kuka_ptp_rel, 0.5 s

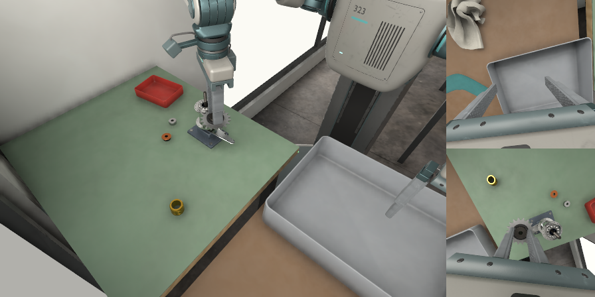R joints 107 29 -95 96 -76 92 -88, 611 -124 1027, 0 -1 -100, -43 -90 1, 33. L joints 106 61 -92 110 -79 98 -130, 542 366 1021, 0 0 -100, 0 -100 0, 128. Torso joints 647. Base. Camera 927 256 1459, -44 -49 -75, -74 67 -1

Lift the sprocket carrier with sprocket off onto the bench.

R: PTP_REL {A1 -7.94, A2 -2.07, A3 -3.44, A4 -0.28, A5 -7.60, A6 -6.65, A7 1.67}
R: GRIP(0.2)
L: PTP_REL {A1 0.02, A2 0.04, A3 0.01, A4 0.06, A5 0.01, A6 0.01, A7 0.02}
